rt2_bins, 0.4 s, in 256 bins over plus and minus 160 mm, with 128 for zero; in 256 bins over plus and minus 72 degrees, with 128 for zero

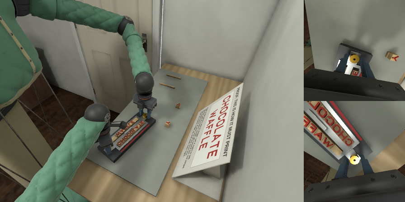R 487 -139 54, 0 0 -100, 46 -89 0, 36. L 638 68 54, 0 0 -100, 88 -48 -1, 36. Base. Camera 697 -543 709, -3 74 -67, 100 5 1

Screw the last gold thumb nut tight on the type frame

0 128 128 128 128 128 214 171 128 128 128 128 128 214 171 128 128 128
